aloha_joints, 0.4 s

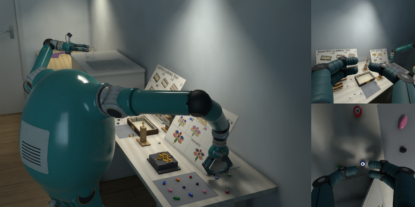R joints 47 101 -73 101 -84 53 54, 328 -533 26, 1 0 -100, -75 67 -1, 21, tips 0 -20 130, 12 18 131, -12 19 131. L joints 35 61 30 80 -56 88 -131, 470 410 436, 47 -88 -8, -88 -47 11, 21, tips 0 20 129, 12 -18 130, -12 -18 130. Torso joints 484. Base. Camera -928 -1116 846, 76 56 -34, 60 -80 2
[0.602, 1.061, 0.518, 1.390, -0.983, 1.534, -2.281, 0.16, 0.000, 0.020, 0.129, 0.012, -0.018, 0.130, -0.012, -0.018, 0.130, 0.826, 1.754, -1.272, 1.765, -1.458, 0.929, 0.939, 0.17, 0.000, -0.020, 0.130, 0.012, 0.018, 0.131, -0.012, 0.019, 0.131, 0.484, 0.000, 0.000, 0.000]

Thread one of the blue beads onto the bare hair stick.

[0.602, 1.063, 0.517, 1.390, -0.981, 1.533, -2.281, 0.16, 0.000, 0.020, 0.129, 0.012, -0.018, 0.131, -0.012, -0.018, 0.131, 0.819, 1.698, -1.308, 1.719, -1.486, 0.887, 0.945, 0.17, 0.000, -0.020, 0.130, 0.012, 0.019, 0.131, -0.012, 0.019, 0.131, 0.483, 0.000, 0.000, 0.000]
